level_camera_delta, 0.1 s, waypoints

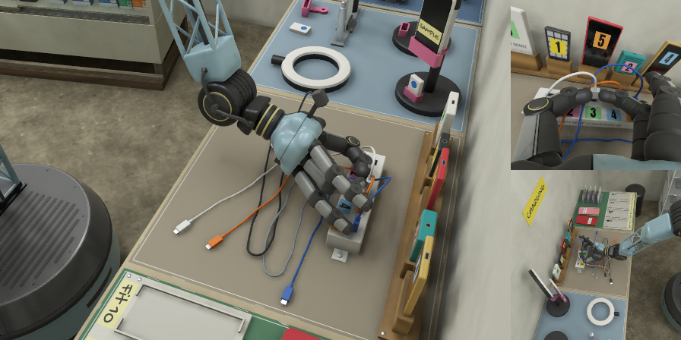R 183 655 584, 85 31 -43, -39 -20 -90, 9, tips 0 -18 159, 30 94 177, 0 14 161, -30 94 176. Camera 721, 0 73 68, 100 1 0

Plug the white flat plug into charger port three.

R502505500500500500491t500515491i500501500m500477485r500498500
